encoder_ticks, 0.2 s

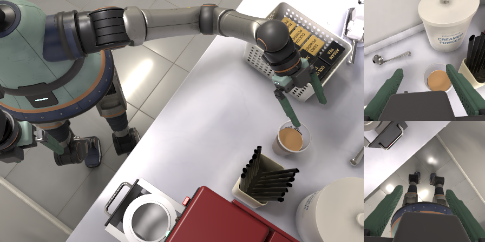R joints 130 4 -91 80 129 -98 79, 345 42 1224, 0 0 -100, 0 -100 0, 80. L joints -30 66 73 101 58 -86 4, 344 684 1146, 60 42 -68, 47 -87 -13, 80. Torso joints 383. Camera 564 312 1887, -33 7 -94, 20 98 0
3530,2089,1012,2958,3521,934,2945,80,1708,2795,2874,3198,2708,1072,2092,80,383

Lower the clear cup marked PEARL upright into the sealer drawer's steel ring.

3531,2089,1012,2956,3522,932,2944,80,1652,2807,2879,3189,2748,1090,2139,80,382
